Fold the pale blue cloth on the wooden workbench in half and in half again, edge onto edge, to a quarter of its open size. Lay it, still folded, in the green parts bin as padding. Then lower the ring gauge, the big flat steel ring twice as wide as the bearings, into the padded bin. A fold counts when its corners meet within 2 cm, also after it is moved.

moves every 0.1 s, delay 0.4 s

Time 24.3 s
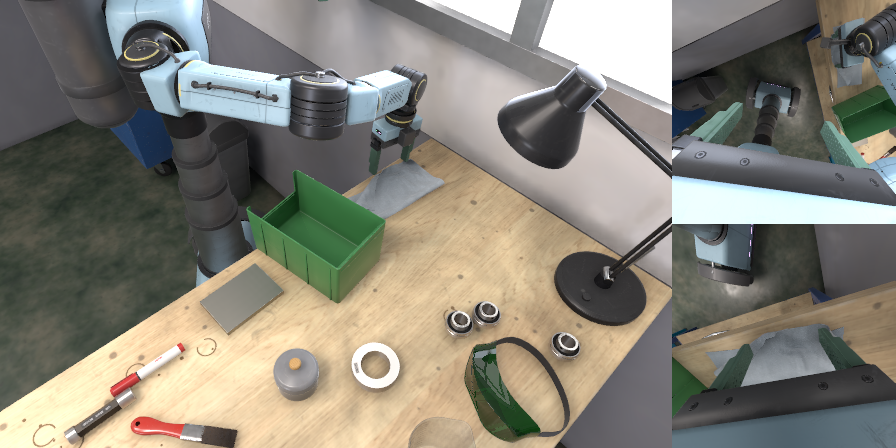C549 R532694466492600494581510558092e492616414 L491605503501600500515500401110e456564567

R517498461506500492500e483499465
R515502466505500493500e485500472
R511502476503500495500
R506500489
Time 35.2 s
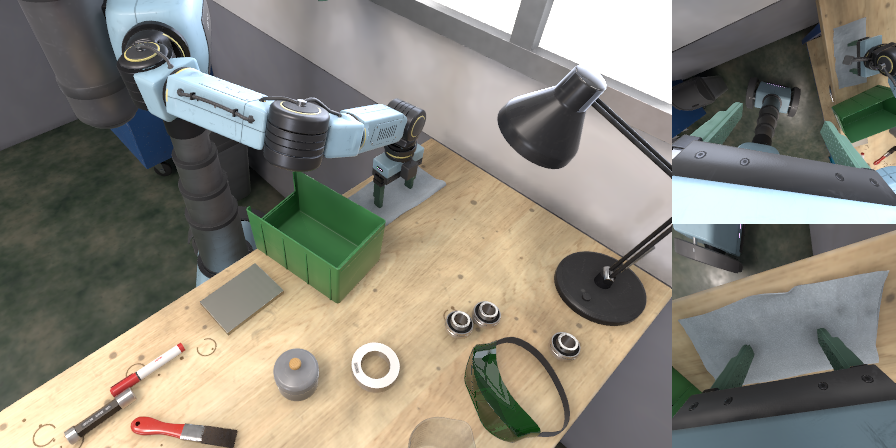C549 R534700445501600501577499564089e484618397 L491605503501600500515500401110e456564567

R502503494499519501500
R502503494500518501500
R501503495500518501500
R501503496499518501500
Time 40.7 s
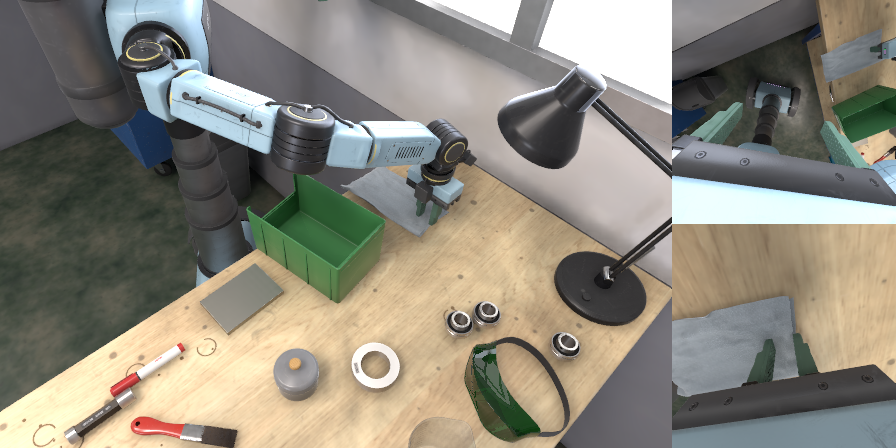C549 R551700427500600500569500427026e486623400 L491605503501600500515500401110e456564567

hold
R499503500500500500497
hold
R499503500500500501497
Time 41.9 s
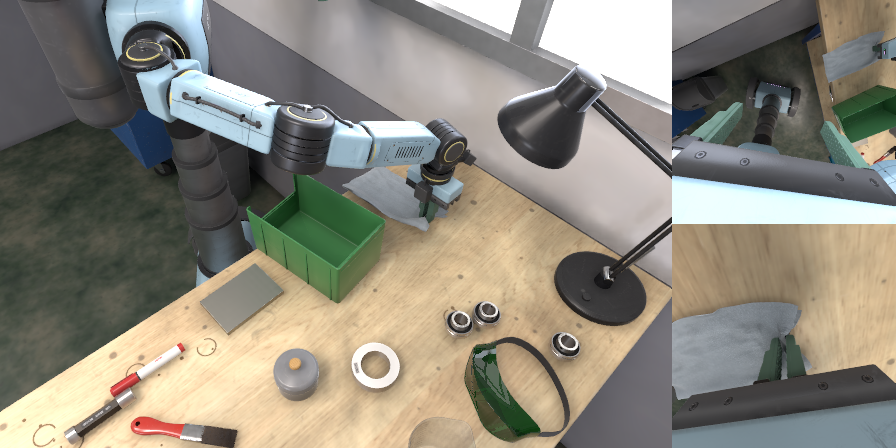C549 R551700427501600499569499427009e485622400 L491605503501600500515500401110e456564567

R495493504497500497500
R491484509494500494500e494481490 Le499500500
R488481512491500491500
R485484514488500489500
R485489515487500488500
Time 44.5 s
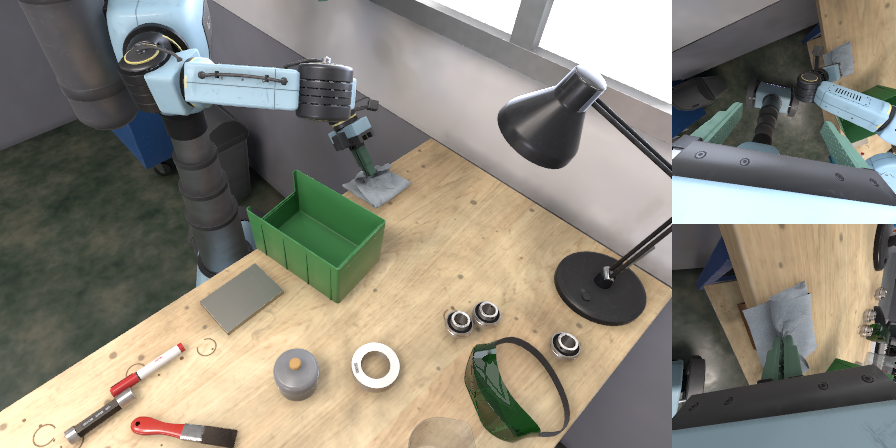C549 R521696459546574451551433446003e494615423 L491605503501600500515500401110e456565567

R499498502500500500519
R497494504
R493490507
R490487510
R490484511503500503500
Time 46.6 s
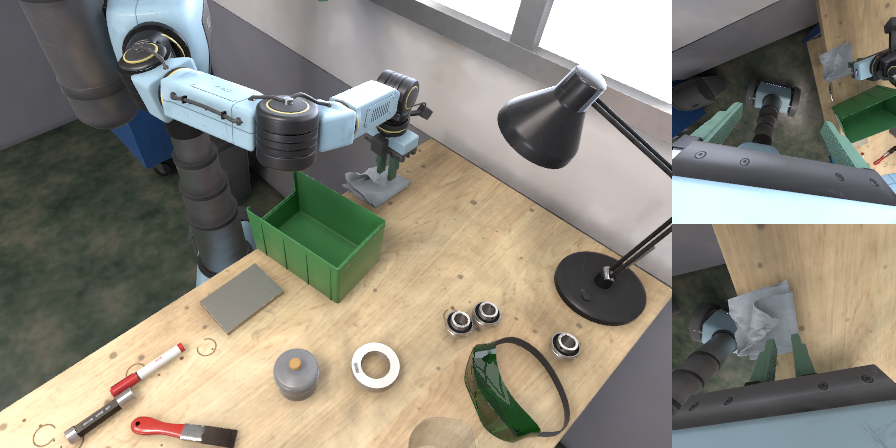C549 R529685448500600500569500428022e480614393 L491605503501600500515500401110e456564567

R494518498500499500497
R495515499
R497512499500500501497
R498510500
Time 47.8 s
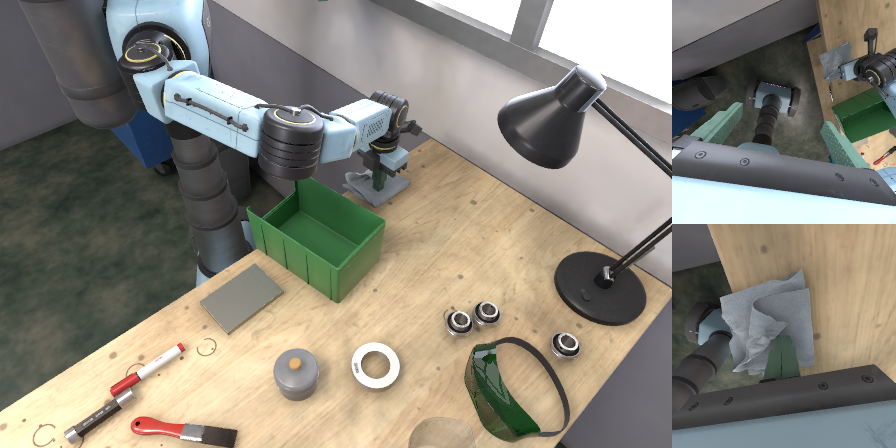C549 R525698450500600500569500428000e482619394 L491605503501600500515500401110e456564567

R499498518
R498497518
R497497519
R496498520
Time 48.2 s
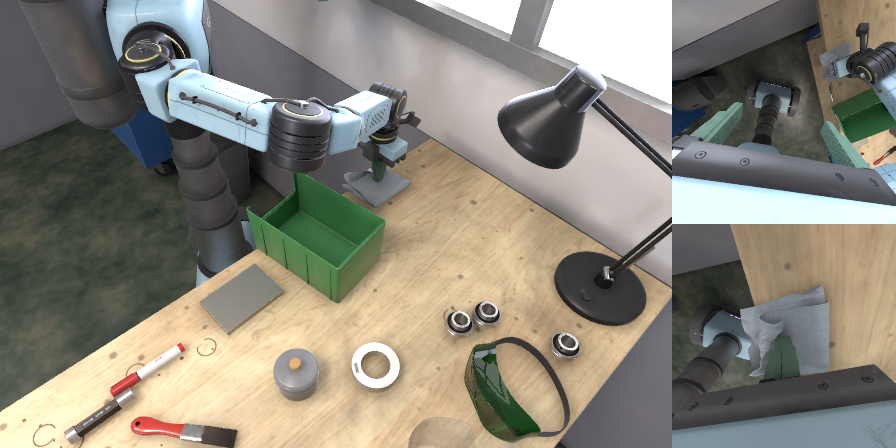C549 R525697458500600500569500428000e485619398 L491605503501600500515500401110e456564567

R495498520e507497515
R494498520499500499500e507494516
R493498519498501498500e506497514
R491498513496501496500e505495513
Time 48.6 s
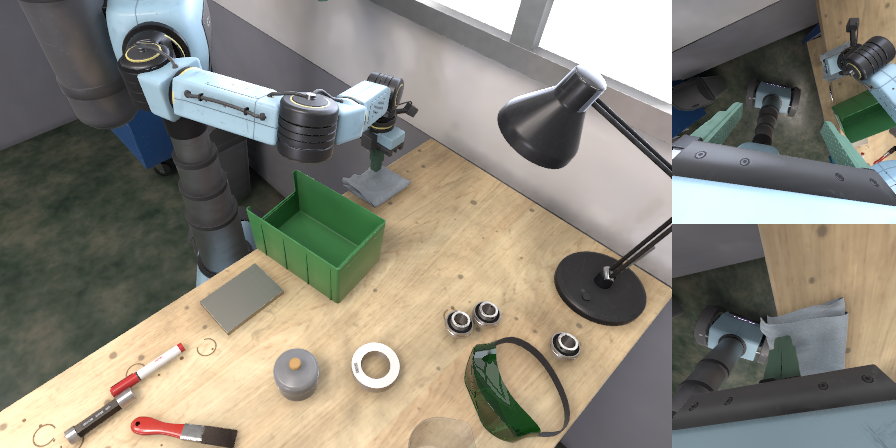C549 R524696466499600500569500428000e488619404 L491605503501600500515500401110e456564567

R491495508492501493500e505491514
R491493505489502490500
R490493504487503488500
R491495500486502487500
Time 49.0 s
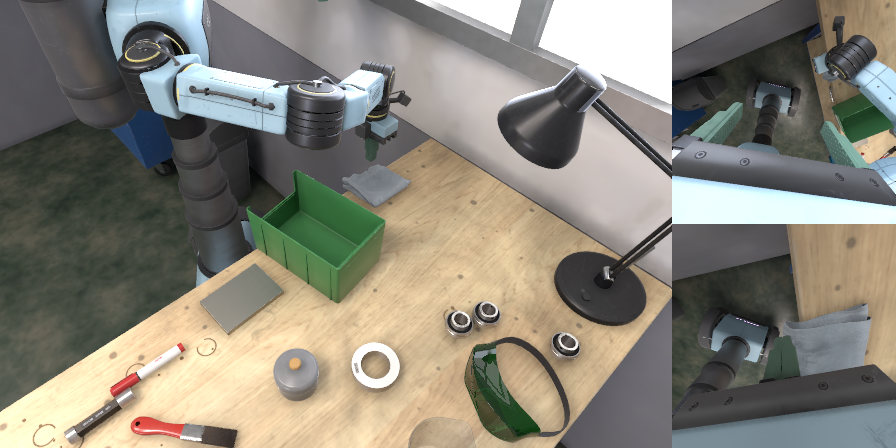C549 R521696475501600498569498427000e490618410 L491605503501600500515500401110e456564567

R493497496486500487500
R493498494486500488500
R493498494486500488500
R494498495486500488500
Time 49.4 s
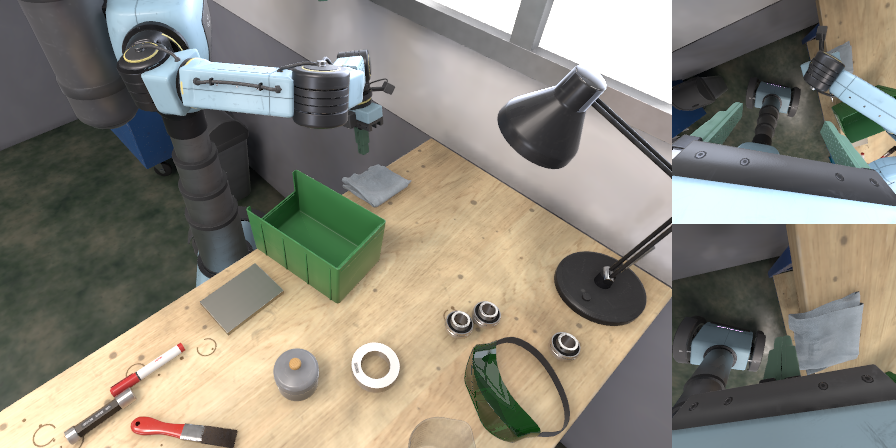C549 R516693477517597481564474428000e493614418 L491605503501600500515500401110e456564567

R494498495487500489500
R495498496490500491500
R496499497493500494500
R498500498496500497500
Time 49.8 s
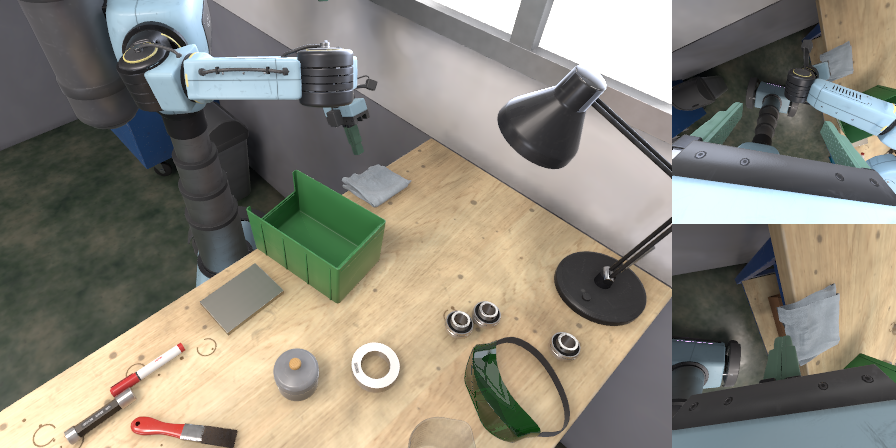C549 R514692474532587463558451434000e495611428 L491605503501600500515500401110e456564567

R500500499
hold
hold
R501502499495500496540
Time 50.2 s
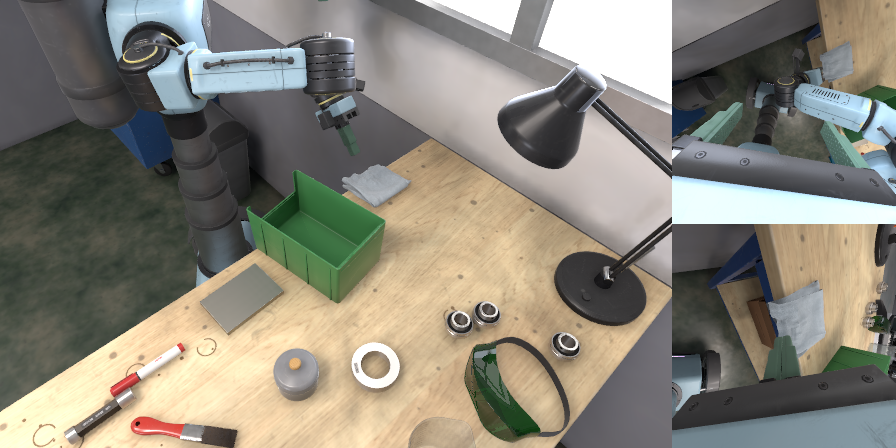C549 R512692473543575451550434443000e496612436 L491605503501600500515500401110e456564567

R501506497490499491540
R501510495485499487540
R502511494482500484540
R502510494481500483539
R503509494482500484500
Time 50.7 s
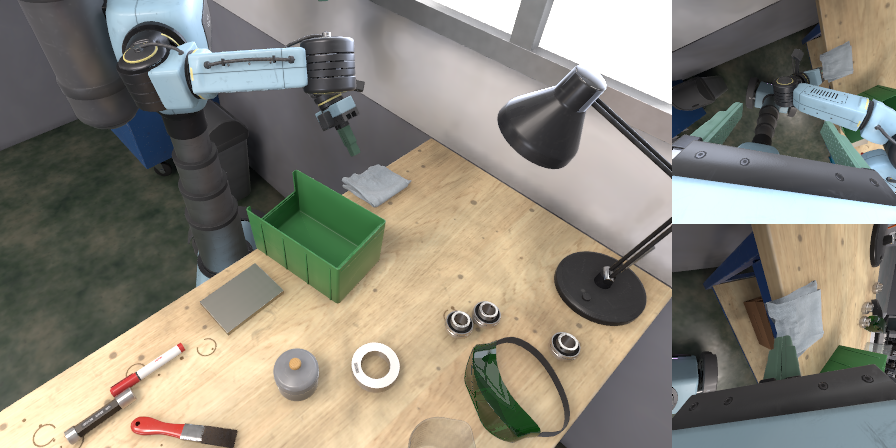C549 R512692472546572448547430446002e496612439 L491605503501600500515500401110e456564567

R508510489488499489500
R513511483
R515507481499500499500
R514501484
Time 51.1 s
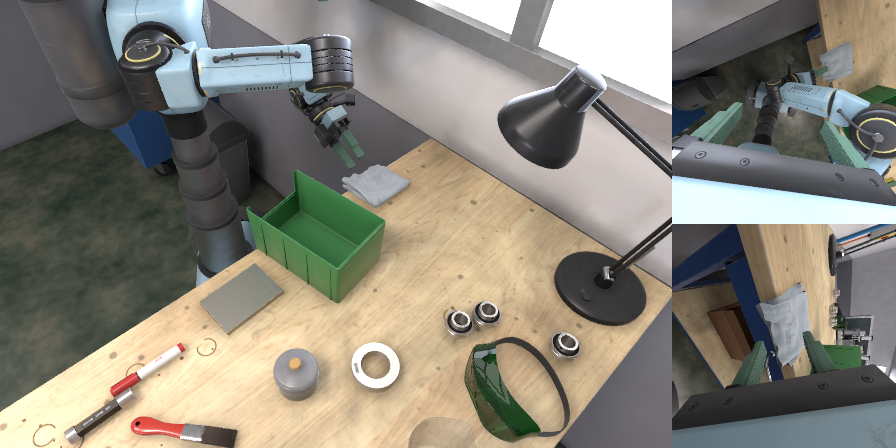C549 R513697470559545433530411467060e495621454 L491605503501600500515500401110e456564567

R508495491
R501492498
R499494501
hold
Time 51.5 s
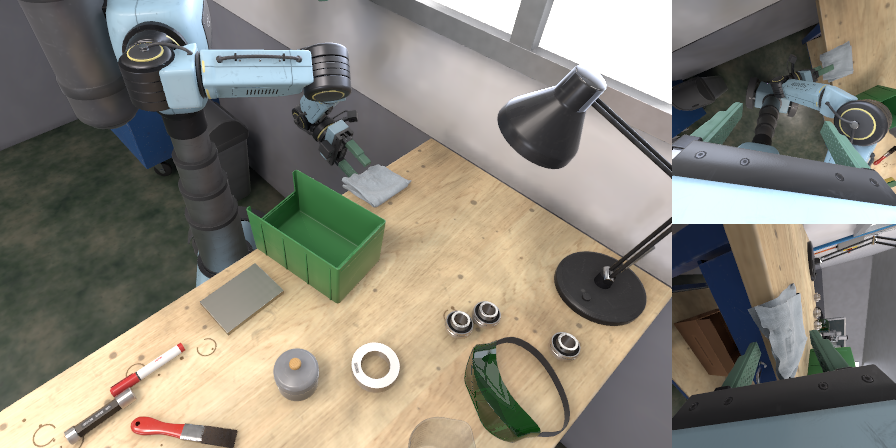C549 R517701463563531429520405477070e494627456 L491605503501600500515500401110e456564567

hold
R500500500500500500460
R500500500500500500460
R500500500500500500460
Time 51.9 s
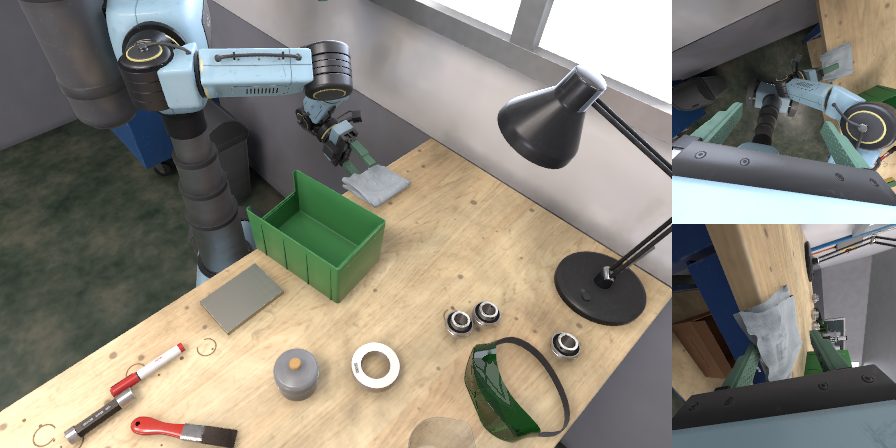C549 R519698461563531429520405477070e495624454 L491605503501600500515500401110e456564567

R500500500500500500460
R500500500500500500463
hold
hold
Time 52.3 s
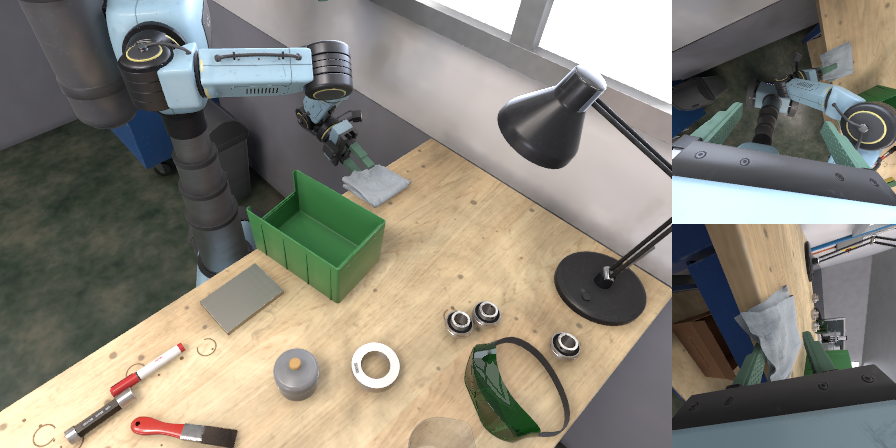C549 R519698461563531429520405477044e495624454 L491605503501600500515500401110e456564567

hold
hold
hold
hold
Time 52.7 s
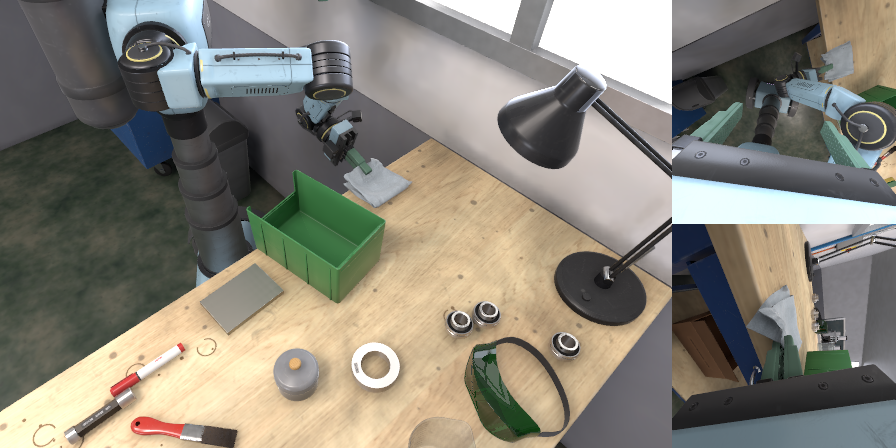C549 R519698461563531429520405477003e495624454 L491605503501600500515500401110e456564567

R502490498504501504500
R503480496509501508500
R505474494513501511500e502459466
R505473493514500513500e498458461
R505477494513500511500
R504484495510500509500
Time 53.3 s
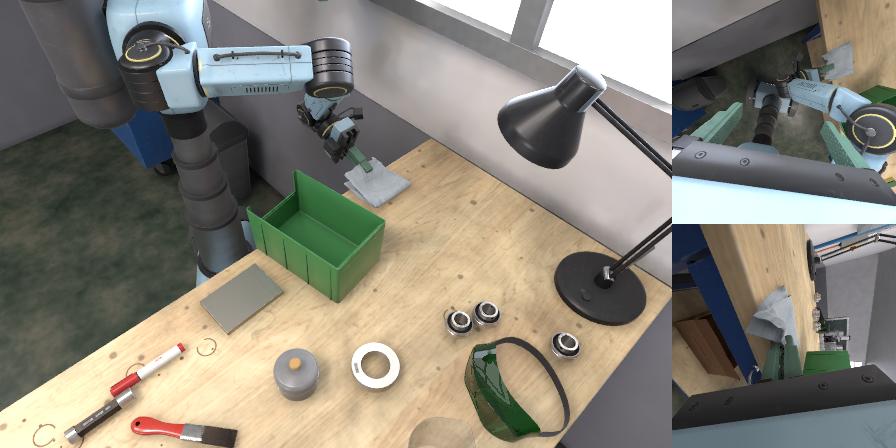C549 R520695461561536430524407473003e495622452 L491605503501600500515500401110e456564567

R503492497506500505500
hold
hold
R500500500
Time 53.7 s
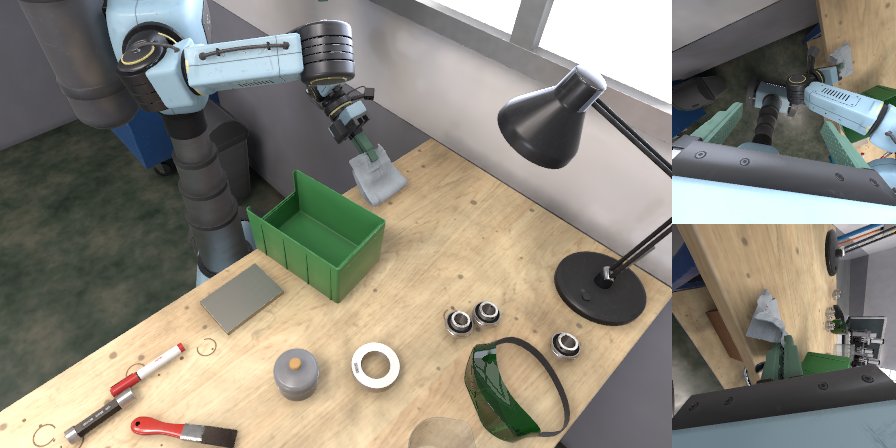C549 R522684458554559439539419456003e495605436 L491605503501600500515500401110e456564567

hold
hold
R503491497505501505500
R506481493511501511500
R509470488517500515500
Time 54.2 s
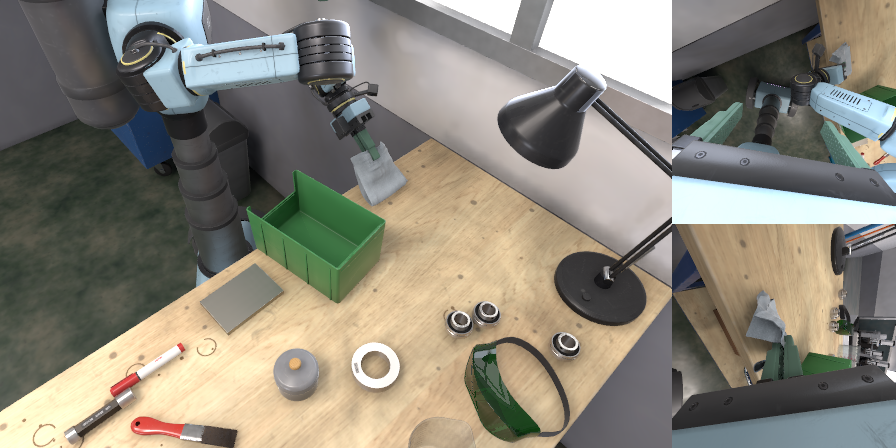C549 R522683457552562441541421454003e494603431 L491605503501600500515500401110e456564567

R511461485520499518500
R509456483520498518500
R505455479517497515500
R497457472511497510500
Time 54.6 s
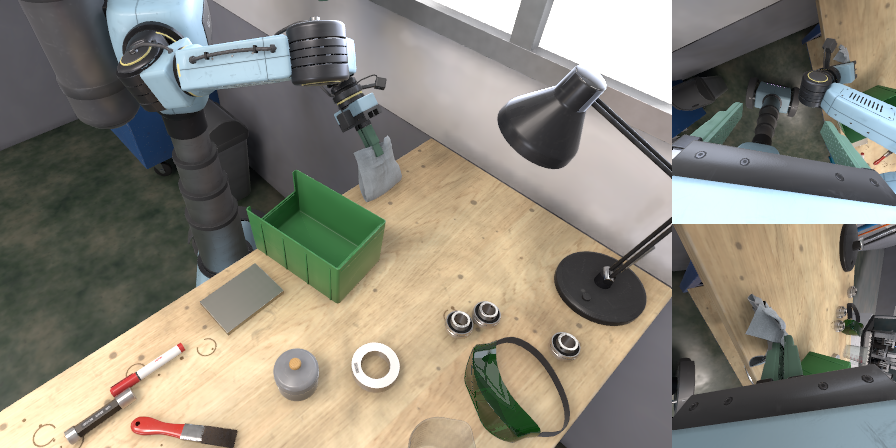C549 R524677455544573448549432445003e492599424 L491605503501600500515500401110e456564567

R489460465506497506500e468492462
R483465462503497503500
R480470459502497503500
R476481456501497503500
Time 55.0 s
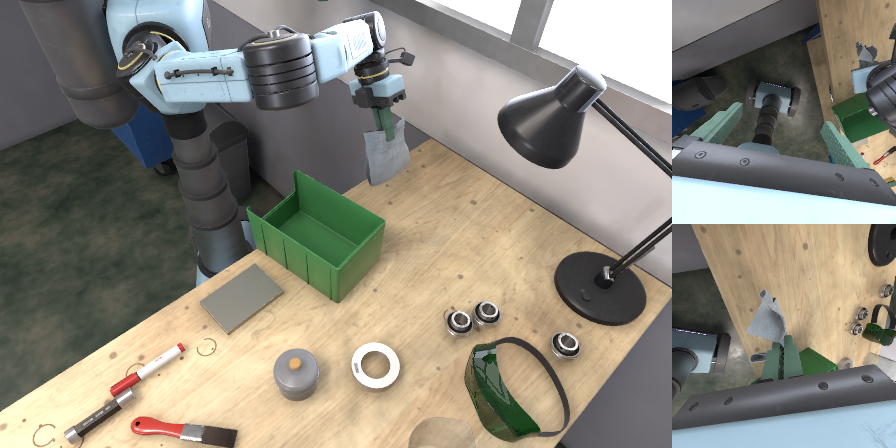C549 R527660448528591470562459433003e480592400 L491605503501600500515500401110e456564567

R473491453501497502500
R472497451501498502500
R471498451501498502500
R472499453501498502500
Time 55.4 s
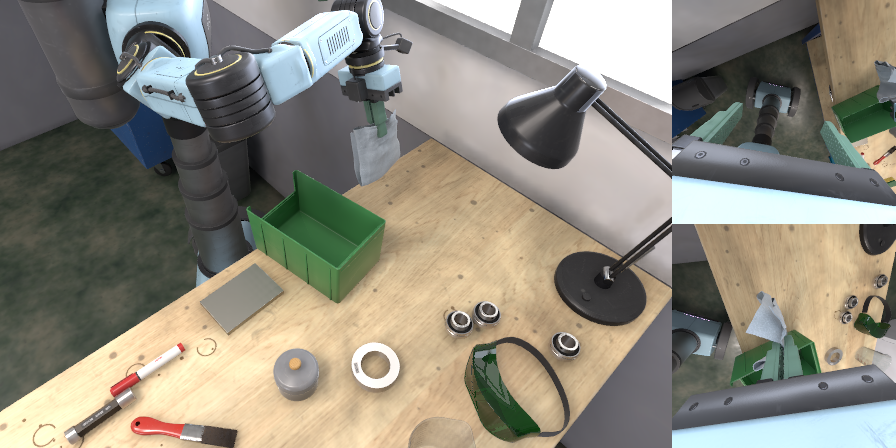C549 R520643429523595478568468434003e465591383 L491605503501600500515500401110e456564567

R474499457501498502500
R480500466
R487500477500499501500
R493500488
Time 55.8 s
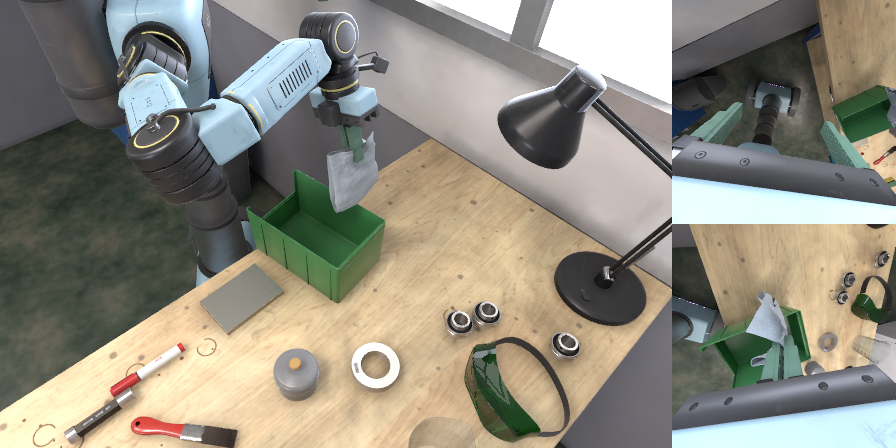C549 R507641408523596481571471436003e446604367 L491605503501600500515500401110e456564567

hold
hold
hold
hold
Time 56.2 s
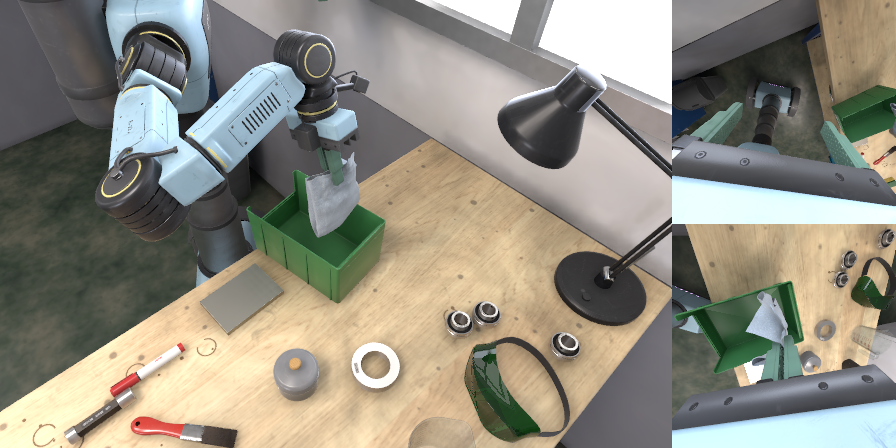C549 R499641395522596483573472437003e434617362 L491605503501600500515500401110e456564567

hold
hold
hold
hold
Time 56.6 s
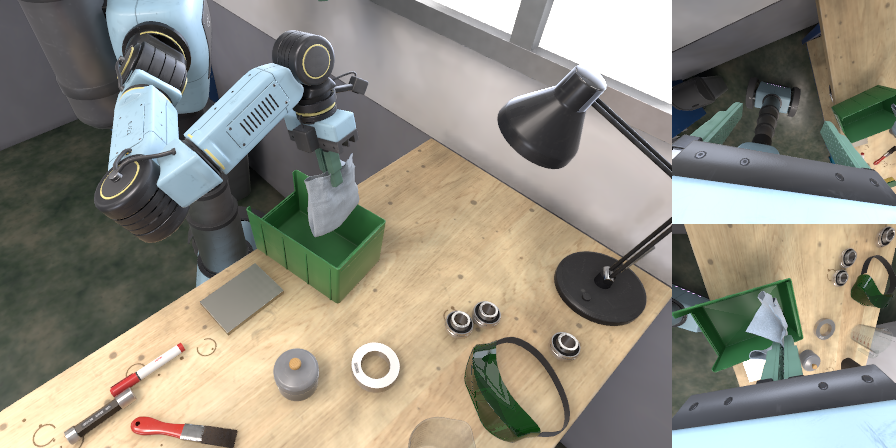C549 R499641394522596483573472437003e433617361 L491605503501600500515500401110e456564567

hold
hold
hold
hold
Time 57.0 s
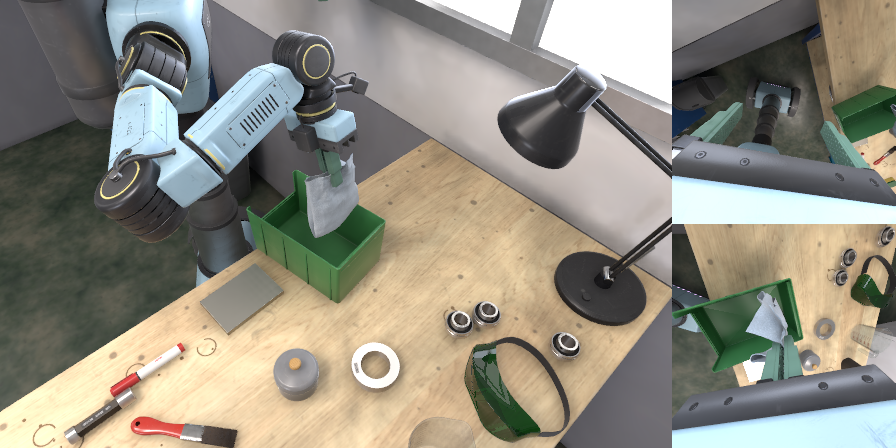C549 R499641394522596483573472437003e433617361 L491605503501600500515500401110e456564567

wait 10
R501512499500499501500
R501527498501499502500
R502540497501499502500
R502549497501498502500
